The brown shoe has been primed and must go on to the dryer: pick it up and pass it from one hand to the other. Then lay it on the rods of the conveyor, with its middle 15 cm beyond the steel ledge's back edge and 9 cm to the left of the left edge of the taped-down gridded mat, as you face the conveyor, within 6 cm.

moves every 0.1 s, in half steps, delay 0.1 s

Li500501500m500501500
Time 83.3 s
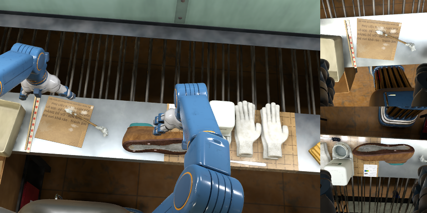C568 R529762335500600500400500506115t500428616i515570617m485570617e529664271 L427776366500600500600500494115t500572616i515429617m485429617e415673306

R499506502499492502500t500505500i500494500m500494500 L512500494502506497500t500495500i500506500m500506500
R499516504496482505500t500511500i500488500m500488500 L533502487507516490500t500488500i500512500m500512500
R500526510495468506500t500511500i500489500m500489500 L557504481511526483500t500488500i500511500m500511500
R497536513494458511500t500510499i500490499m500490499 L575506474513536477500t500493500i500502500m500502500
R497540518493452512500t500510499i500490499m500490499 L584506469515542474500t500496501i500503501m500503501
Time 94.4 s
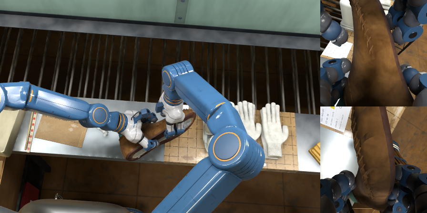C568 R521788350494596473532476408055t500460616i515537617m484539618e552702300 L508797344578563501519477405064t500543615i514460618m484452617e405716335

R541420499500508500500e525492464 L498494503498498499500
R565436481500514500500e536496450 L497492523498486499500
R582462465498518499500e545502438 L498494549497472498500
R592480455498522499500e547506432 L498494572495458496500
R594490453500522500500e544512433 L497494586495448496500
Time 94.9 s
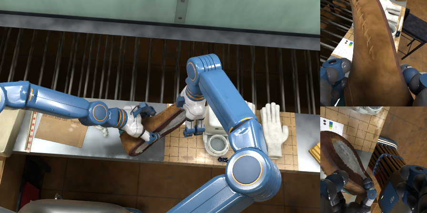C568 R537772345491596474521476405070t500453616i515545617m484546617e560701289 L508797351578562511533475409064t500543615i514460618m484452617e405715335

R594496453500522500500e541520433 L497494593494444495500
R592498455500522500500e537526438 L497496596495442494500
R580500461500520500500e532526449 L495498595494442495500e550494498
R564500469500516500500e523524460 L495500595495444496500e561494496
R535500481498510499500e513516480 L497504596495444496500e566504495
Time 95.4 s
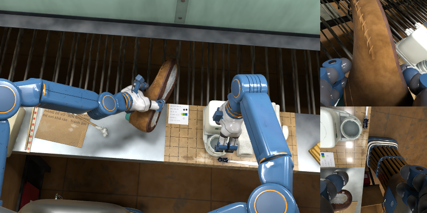C568 R561771334485596477501477403070t500453616i515545617m484546617e570706271 L507797377565561545573468439064t500543615i514460618m484452617e414715334

R510500493e504506495 L498512594494442495500e573516493
L497518596495442494500e582526492
L495528595495444496500e587540488
L498538589495446496500i502517496
L500550578497452498500
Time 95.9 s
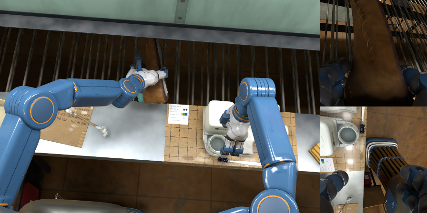C568 R564771332485596477498476403070t500453616i515545617m484546617e572708268 L507804403536563569592462486064t500543615i514460618m484452617e434721332

L499566560497464498500
L500576540500474497500
L499570522501486498500
L501554508
L500536503
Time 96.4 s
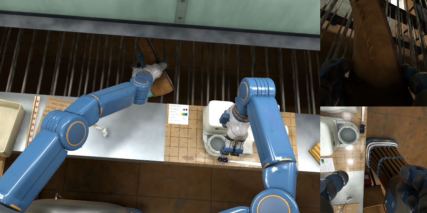C568 R564771333485596476498476403070t500453616i515545617m484546617e572708268 L507823415519564575591460511064t500543615i515460618m484452617e449748327

L498524499
L498508499500498500500
hold
hold
L500502500t500488498i501513497m500512499
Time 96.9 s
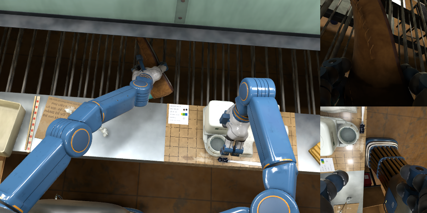C568 R564771332485596476498476403070t500453616i515545617m484546617e572708268 L507827415518564575591461511064t500543615i515461618m485452617e451756325

Lt500496500i500504499m500504500
L500500497t500501500i500499500m500499500
Lt500501500
L500500497t500501500i500498500m499498500
L499496492t500501500i500497500m499498500
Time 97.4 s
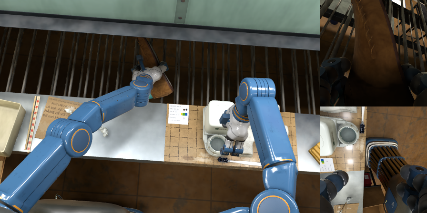C568 R564771332485596476498476403070t500453616i515545617m484546617e572708268 L507828415518564575591461511068t500545615i516459618m486451617e451756325

L495480476t500505500i500492500m499494500
L491462456t500512500i500486500m499488500
L487446432t500515499i500486499m499487499
L485438418t500514499i500490499m500491499
L487436412t500505500m500499500
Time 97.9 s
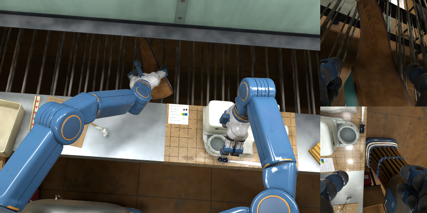C568 R564771332485596476498476403070t500453616i515545617m484546617e572708268 L505819404518563575591460511092t500557615i516447618m485439617e448737328

L491438413t500499501m500504500
L496448424m500506500
L496460439500500500500
L498478466
Lt500499500
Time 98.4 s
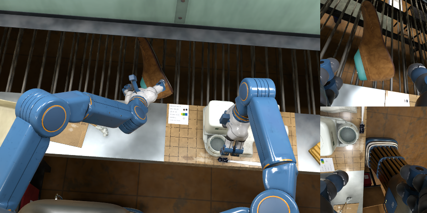C568 R564771332485596476498476403070t500453616i515545617m484546617e572708268 L502805384519563575591460511093t500559616i516444617m485443617e443714327

hold
hold
hold
hold
hold
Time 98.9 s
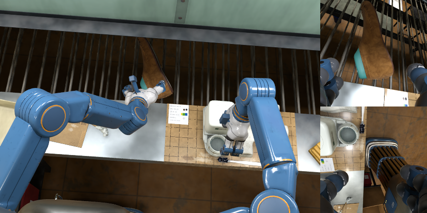C568 R564771332485596477498476403070t500453616i515545617m484546617e572708268 L503805384519563575591460511092t500558616i516444617m485443617e443713327

hold
hold
hold
hold
hold
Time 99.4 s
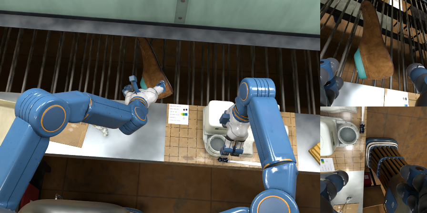C568 R564771332485596476498476403070t500453616i515545617m484546617e572708268 L503805384519563575591460511092t500558616i516444617m485443617e443713327

done
